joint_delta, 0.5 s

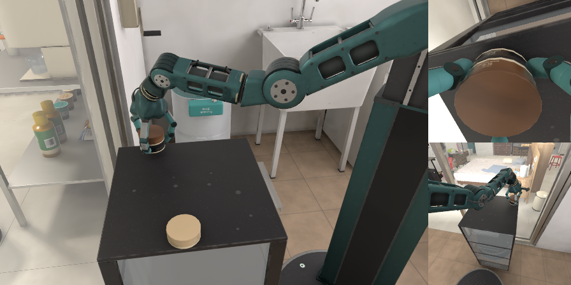R joints 66 49 49 -19 -58 -152, 299 -587 41, 0 -7 -100, 0 100 -7, 61, tips 0 -38 152, 34 20 152, -34 20 152. Torso joints 706. Camera 786 3 535, -66 -50 -56, -60 80 0

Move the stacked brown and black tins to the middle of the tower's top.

R431349799477336511485t500525491i468482485m531482486
